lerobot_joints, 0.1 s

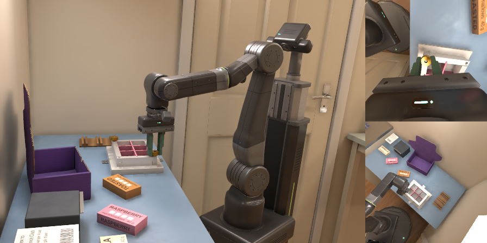R joints 18 6 93 0 81 -92, 367 -170 66, 0 0 -100, 96 -28 0, 24. Torso joints 220. Base. Camera 1125 685 487, -69 -67 -26, -71 70 7
{"j1.pos": 18.3, "j2.pos": 6.2, "j3.pos": 92.6, "j4.pos": 0.0, "j5.pos": 81.4, "j6.pos": -92.2, "grip.pos": 22, "t1.pos": 220.4, "forward.pos": 0.0, "left.pos": 0.0, "turn_left.pos": 0.0}

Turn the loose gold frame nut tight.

{"j1.pos": 18.3, "j2.pos": 6.2, "j3.pos": 92.5, "j4.pos": 0.1, "j5.pos": 81.3, "j6.pos": -64.8, "grip.pos": 0, "t1.pos": 220.4, "forward.pos": 0.0, "left.pos": -0.2, "turn_left.pos": 0.0}
